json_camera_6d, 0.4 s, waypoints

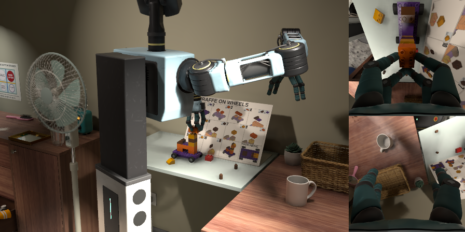R 436 -86 1600, 0 97 26, -64 -20 75, 112, tips 19 -66 131, 19 66 131, -19 66 131, -19 -66 131. L 108 57 1937, 9 98 18, 53 -20 83, 25, tips 19 20 129, 19 -20 131, -19 -5 130, -19 5 130. Base. Camera 721, 0 -97 -26
{"right": {"position": [0.436, -0.086, 1.600], "rotation": [-0.772, 0.163, -0.614, -0.636, -0.201, 0.745], "gripper": 0.112, "thumb": [0.019, -0.066, 0.131], "index": [0.019, 0.066, 0.131], "middle": [-0.019, 0.066, 0.131], "ring": [-0.019, -0.066, 0.131]}, "left": {"position": [0.108, 0.057, 1.937], "rotation": [-0.846, -0.022, 0.533, 0.527, -0.197, 0.827], "gripper": 0.025, "thumb": [0.019, 0.020, 0.129], "index": [0.019, -0.020, 0.131], "middle": [-0.019, -0.005, 0.130], "ring": [-0.019, 0.005, 0.130]}, "base": [0.000, 0.000, 0.000]}

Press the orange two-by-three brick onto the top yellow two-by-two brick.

{"right": {"position": [0.436, -0.086, 1.600], "rotation": [-0.772, 0.165, -0.614, -0.635, -0.200, 0.746], "gripper": 0.112, "thumb": [0.019, -0.066, 0.131], "index": [0.019, 0.066, 0.131], "middle": [-0.019, 0.066, 0.131], "ring": [-0.019, -0.066, 0.131]}, "left": {"position": [0.108, 0.067, 1.939], "rotation": [-0.846, -0.020, 0.532, 0.525, -0.198, 0.828], "gripper": 0.010, "thumb": [0.018, -0.003, 0.119], "index": [0.019, 0.018, 0.108], "middle": [-0.019, 0.030, 0.103], "ring": [-0.019, -0.030, 0.103]}, "base": [0.000, 0.000, 0.000]}
